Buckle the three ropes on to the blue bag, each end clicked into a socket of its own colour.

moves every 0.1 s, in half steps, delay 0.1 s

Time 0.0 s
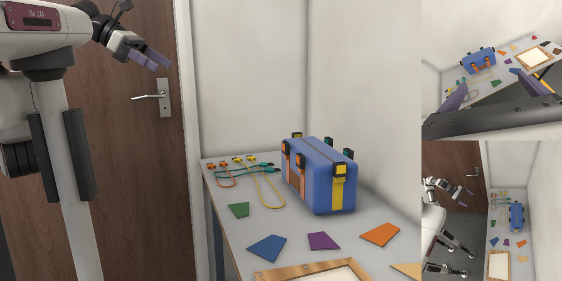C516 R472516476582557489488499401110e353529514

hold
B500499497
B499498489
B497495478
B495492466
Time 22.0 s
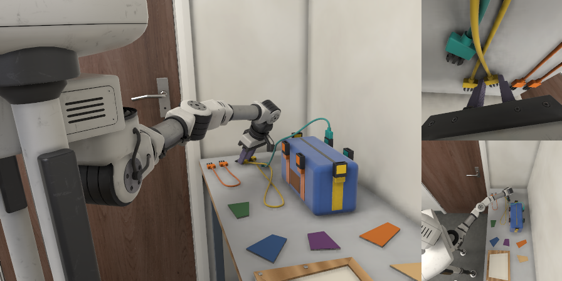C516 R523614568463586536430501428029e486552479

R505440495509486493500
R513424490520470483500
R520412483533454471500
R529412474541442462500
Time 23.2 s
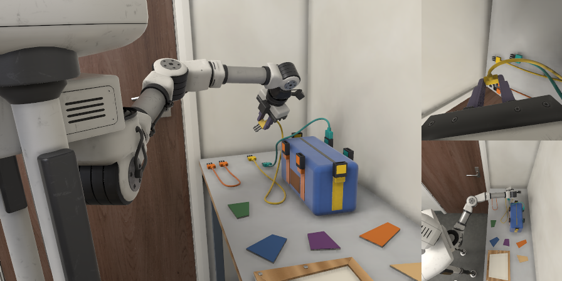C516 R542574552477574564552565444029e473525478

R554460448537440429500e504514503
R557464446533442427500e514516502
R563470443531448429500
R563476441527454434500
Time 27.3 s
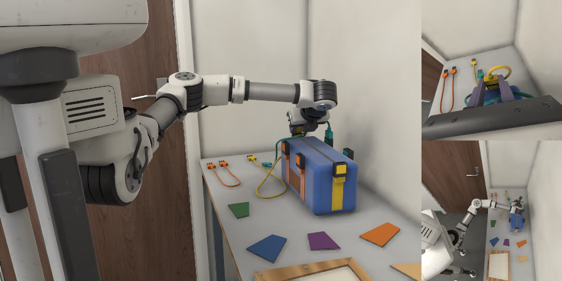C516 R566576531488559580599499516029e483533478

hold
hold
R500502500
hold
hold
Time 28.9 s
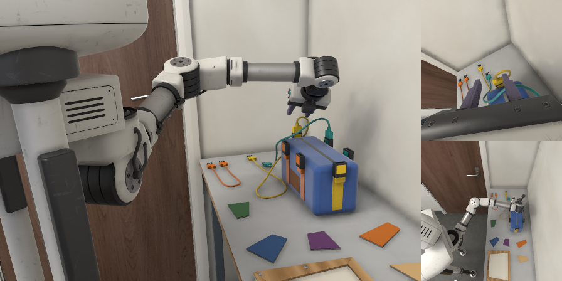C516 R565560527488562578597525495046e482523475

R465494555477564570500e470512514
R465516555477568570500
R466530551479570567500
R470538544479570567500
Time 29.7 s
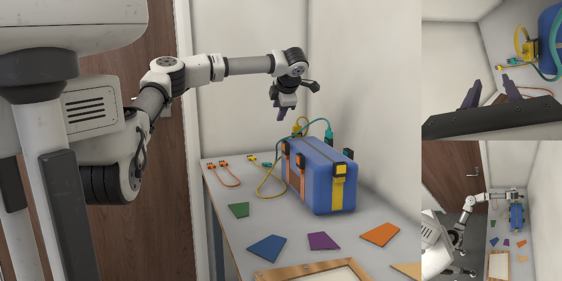C516 R552566546490575565501565424046e472524478

R482560529479580557500
R481564527481580555500
R483568524481580553500
R485572520481580551500
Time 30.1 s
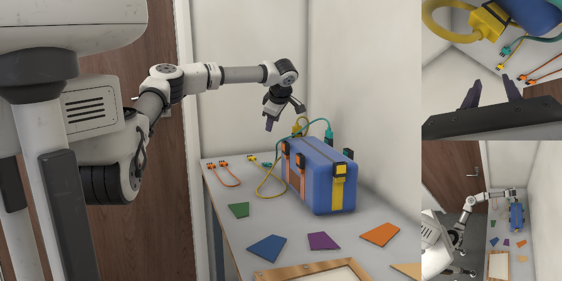C516 R548578552492581558437541434046e471529480

R488572518482576545500
R490572513485568540500
R493566509488554530500
R497560504491540521500
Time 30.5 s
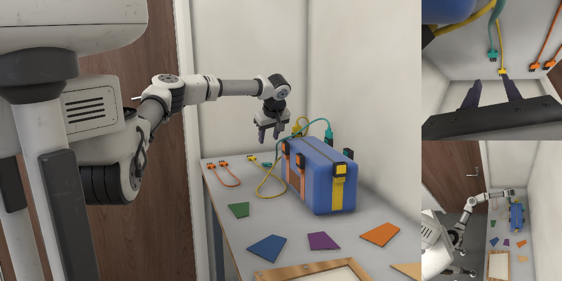C516 R545591555493586551406512468046e471535482

R497546504494524513500
R498532502497514508500
R500516500
hold
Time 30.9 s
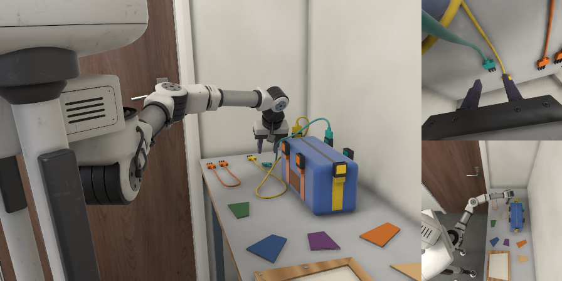C516 R544602557493588547400496493046e472540482

R500500500500500500500
hold
hold
hold
R500500500500500500494
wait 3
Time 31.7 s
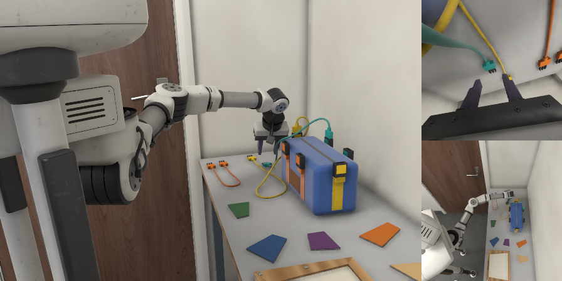C516 R545603557493588548400495494046e472541483

hold
hold
R500504500
R498510500500500498500
R498520502499500496500
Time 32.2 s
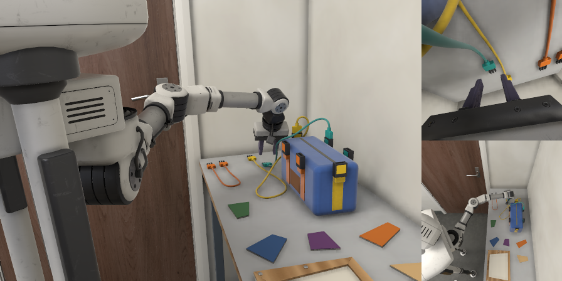C516 R545603557493588548400495494040e472541483

R499528504501500494500
R500534502501500494500
R500532500501500494500
R500526500
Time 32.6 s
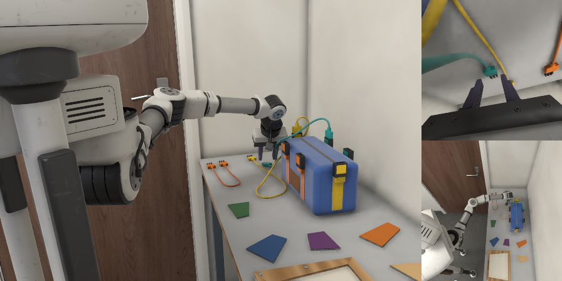C516 R544609557496588548400499494040e470543483

R500516500
R502508502
R508504503
R510504503
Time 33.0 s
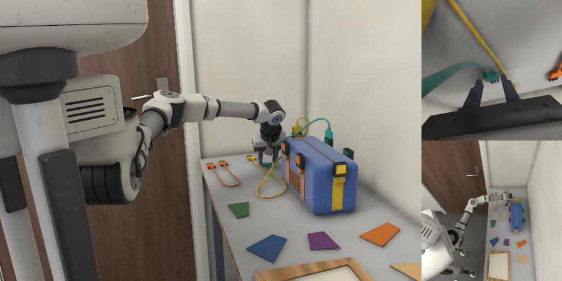C516 R544612557497588548400500494040e469545484

R508508501
R502508500
R500506500
hold
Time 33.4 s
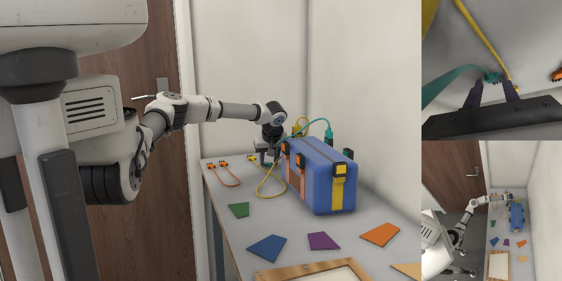C516 R546613558497588548400500494040e471546483

R500502500500500500460
hold
hold
hold
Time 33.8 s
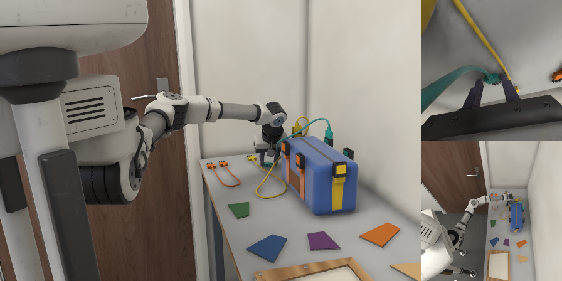C516 R546614558497588548400500494033e471546483

hold
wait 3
R502486500
R502468498500498498500
R501442496499494492500
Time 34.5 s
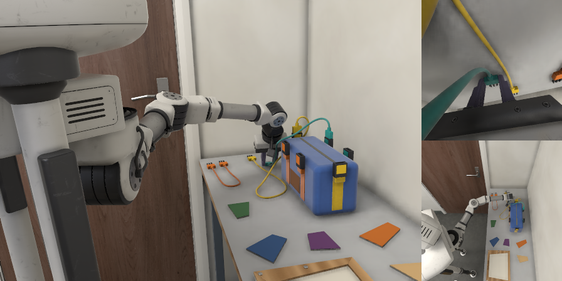C516 R546613558497588548400500494029e471546483

R501420494496488486500
R506400487495482474500
R511386478491474465500
R512384468488468457500
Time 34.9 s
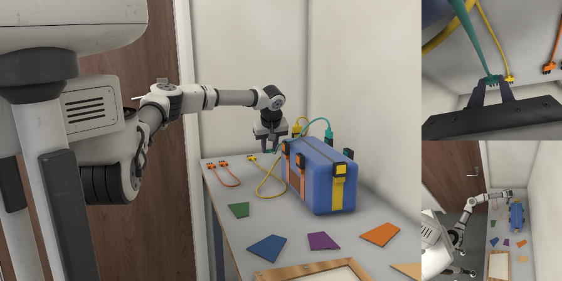C516 R546601557501588547401507488029e467539483

R515386458486464453500
R519394447482462452500
R522402437478462453500
R524414426474462453500e455482496
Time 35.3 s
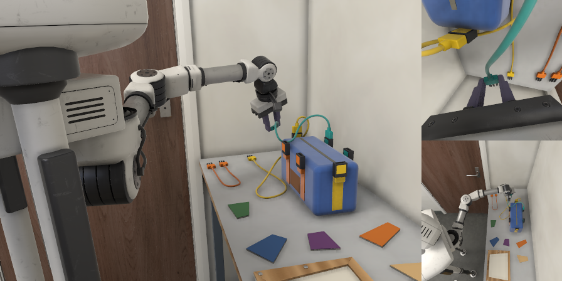C516 R550575548521589541416538462029e458530482

R529422417471462451500
R534434407467462452500
R535444400466462454500
R539458396462462455500
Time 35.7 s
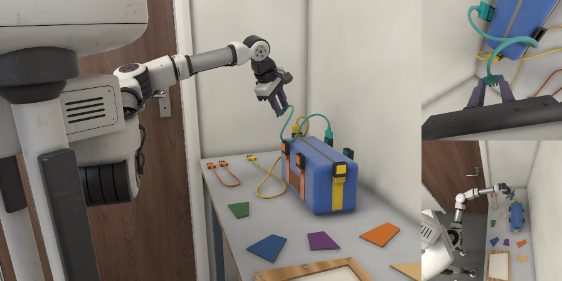C516 R555561534538586534441551437029e449526481

R542470393460464457500
R546486389456466459500
R550496388455468462500
R556510392455472464500
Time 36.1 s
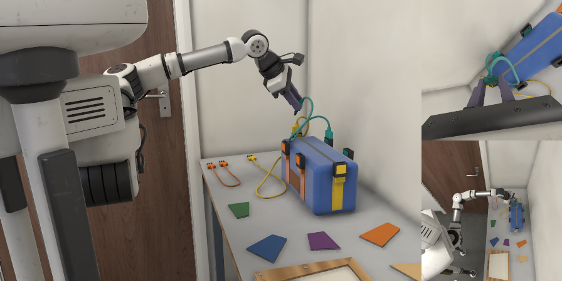C516 R565552510559577524480542412029e443527481

R561520397455474468500
R563534409458478471500
R563542425463482477500
R558546448471486482500
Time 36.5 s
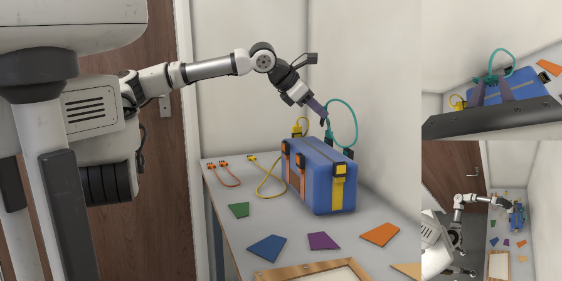C516 R577556489573567514505515401029e445531482

R550542469478490487500
R537534487
R524524497496498497500
R512512498
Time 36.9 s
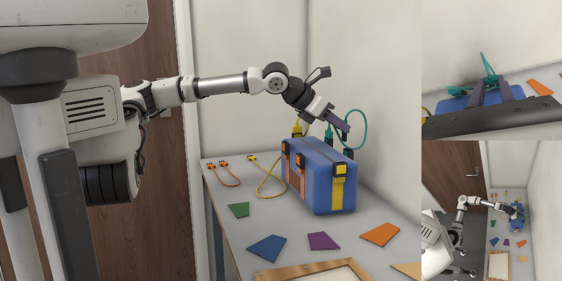C516 R587565482578562509513499401029e452538484

R504504501
hold
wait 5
R498498502
hold
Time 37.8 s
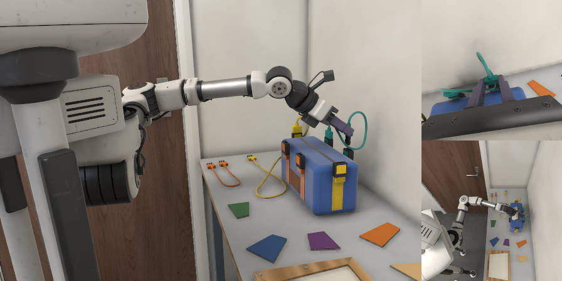C516 R589566482579561509513498401029e453539484

hold
hold
hold
R502506500500500502500
R504512499
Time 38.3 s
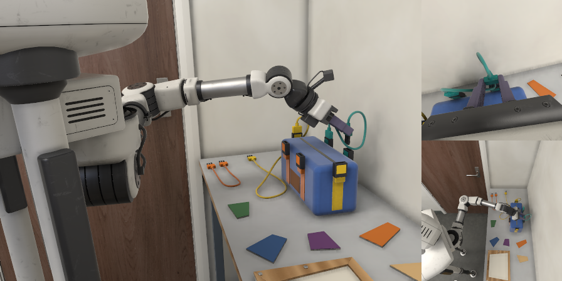C516 R589566482579561509513498401029e453539484

R504516499
R504516501500502500500
R504512501
R504510501
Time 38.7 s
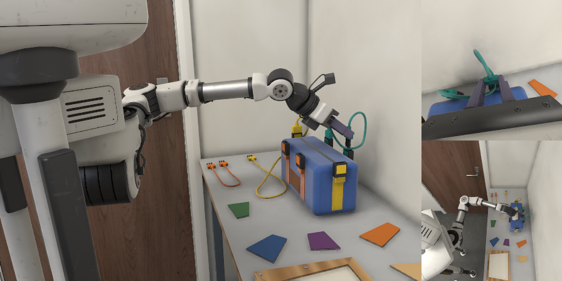C516 R589569482578562509513499401029e454540484

R502512500
R502516502
R500524502
R501532504
